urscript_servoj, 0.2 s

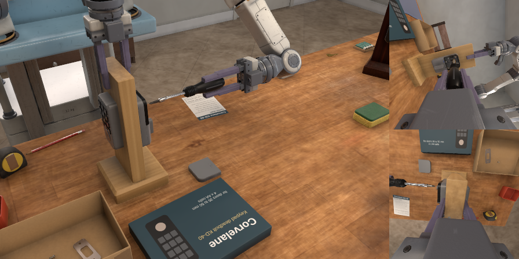R joints -24 30 88 0 62 25, 711 8 285, 1 0 -100, 0 -100 0, 35. L joints 31 75 66 64 110 -64, 737 219 217, -2 -100 0, -16 0 99, 29. Torso joints 726. Camera 1365 -194 649, -69 41 -60, 52 86 -1
servoj([-0.4235, 0.5274, 1.5299, -0.0053, 1.0751, 0.4279]) # right
rq_move(143) # right
servoj([0.5400, 1.3004, 1.1517, 1.1190, 1.9145, -1.1191]) # left
rq_move(164) # left
set_torso([0.726])

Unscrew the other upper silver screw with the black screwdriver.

servoj([-0.4275, 0.5350, 1.5414, -0.0022, 1.0651, 0.4260]) # right
rq_move(175) # right
servoj([0.5396, 1.2991, 1.1493, 1.1185, 1.9159, -1.1399]) # left
rq_move(195) # left
